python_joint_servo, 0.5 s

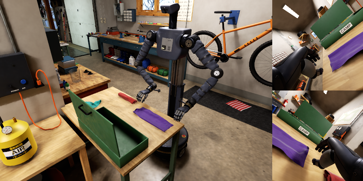R joints 21 22 -99 81 -59 -78 121, 401 -59 71, 61 2 -79, 79 3 61, 32, tips 14 23 124, 21 70 125, 4 71 125, -13 71 121, -27 73 109. L joints -4 52 -61 81 -88 -53 145, 396 359 71, 62 5 -78, -79 3 -62, 32, tips 15 -23 124, 21 -70 125, 4 -71 125, -12 -71 122, -27 -73 109. Torso joints 936. Base. Camera 1371 953 926, -59 -66 -46, -74 68 -2
right.servo_j([0.371, 0.388, -1.731, 1.410, -1.021, -1.358, 2.108])
right.gripper.move(0.032)
right.move_thumb(0.014, 0.023, 0.124)
right.move_index(0.021, 0.070, 0.125)
right.move_middle(0.004, 0.071, 0.125)
right.move_ring(-0.013, 0.071, 0.121)
right.move_little(-0.027, 0.073, 0.109)
left.servo_j([-0.076, 0.912, -1.057, 1.415, -1.528, -0.917, 2.539])
left.gripper.move(0.032)
left.move_thumb(0.015, -0.023, 0.124)
left.move_index(0.021, -0.070, 0.125)
left.move_middle(0.004, -0.071, 0.125)
left.move_ring(-0.012, -0.071, 0.122)
left.move_little(-0.027, -0.073, 0.109)
torso.move(0.936)
base.move(0.000, 0.000, 0.000)

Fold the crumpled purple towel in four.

right.servo_j([0.374, 0.408, -1.722, 1.456, -1.014, -1.370, 2.080])
right.gripper.move(0.033)
right.move_thumb(0.015, 0.023, 0.124)
right.move_index(0.021, 0.071, 0.125)
right.move_ring(-0.013, 0.072, 0.121)
left.servo_j([-0.065, 0.952, -1.068, 1.474, -1.479, -0.897, 2.506])
left.gripper.move(0.033)
left.move_index(0.021, -0.071, 0.125)
